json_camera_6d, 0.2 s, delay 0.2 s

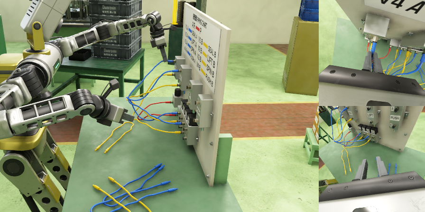R -109 35 1113, 51 22 83, 79 26 -56, 26. L 29 -235 1669, 28 87 42, 11 40 -91, 5. Base. Camera 758, 3 -92 -39
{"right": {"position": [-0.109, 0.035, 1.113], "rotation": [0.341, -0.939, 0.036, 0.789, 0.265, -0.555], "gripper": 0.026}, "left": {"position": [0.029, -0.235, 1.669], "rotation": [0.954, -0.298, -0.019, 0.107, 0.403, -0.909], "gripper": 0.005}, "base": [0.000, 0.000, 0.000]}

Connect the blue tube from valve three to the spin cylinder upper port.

{"right": {"position": [-0.105, 0.037, 1.114], "rotation": [0.345, -0.938, 0.037, 0.788, 0.268, -0.554], "gripper": 0.026}, "left": {"position": [0.023, -0.233, 1.669], "rotation": [0.956, -0.294, -0.019, 0.106, 0.403, -0.909], "gripper": 0.000}, "base": [0.001, 0.000, -0.001]}
